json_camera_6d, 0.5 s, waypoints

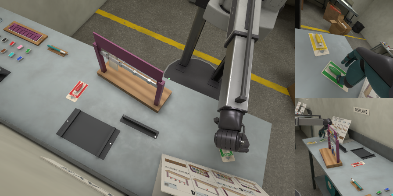R 368 203 781, -4 45 89, 98 -13 12, 38, tips 15 21 122, 21 74 123, 4 74 123, -13 75 120, -28 76 107. Base. Camera 820, 5 -46 -89
{"arm": {"position": [0.368, 0.203, 0.781], "rotation": [-0.171, -0.885, 0.432, 0.984, -0.134, 0.115], "gripper": 0.038, "thumb": [0.015, 0.021, 0.122], "index": [0.021, 0.074, 0.123], "middle": [0.004, 0.074, 0.123], "ring": [-0.013, 0.075, 0.120], "little": [-0.028, 0.076, 0.107]}, "base": [0.000, 0.000, 0.000]}

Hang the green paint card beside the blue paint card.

{"arm": {"position": [0.366, 0.210, 0.798], "rotation": [-0.168, -0.885, 0.433, 0.985, -0.130, 0.115], "gripper": 0.035, "thumb": [0.015, 0.023, 0.122], "index": [0.021, 0.071, 0.123], "middle": [0.004, 0.072, 0.123], "ring": [-0.013, 0.073, 0.119], "little": [-0.028, 0.074, 0.107]}, "base": [0.000, 0.000, 0.000]}
